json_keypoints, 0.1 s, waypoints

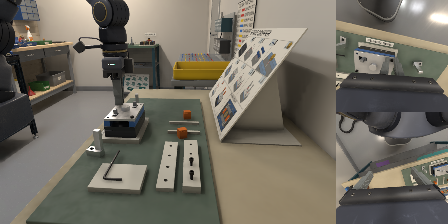R 274 -121 320, 0 0 -100, 0 100 0, 110. L 383 300 83, 0 0 -100, -34 94 0, 13. Base. Camera 693 -208 266, -29 89 -36, 95 31 -1
{"right": {"points": [273.8, -120.4, 440.1, 273.6, -185.6, 320.2, 273.6, -55.6, 320.0]}, "left": {"points": [382.9, 300.0, 202.6, 377.1, 315.6, 82.6, 388.4, 284.5, 82.6]}, "base": [0.0, 0.0, 0.000]}

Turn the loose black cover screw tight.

{"right": {"points": [273.3, -121.0, 440.2, 273.1, -186.0, 320.2, 273.1, -56.0, 320.2]}, "left": {"points": [383.0, 300.5, 202.0, 368.1, 308.1, 82.1, 397.3, 292.4, 82.0]}, "base": [-0.2, -0.4, 0.000]}
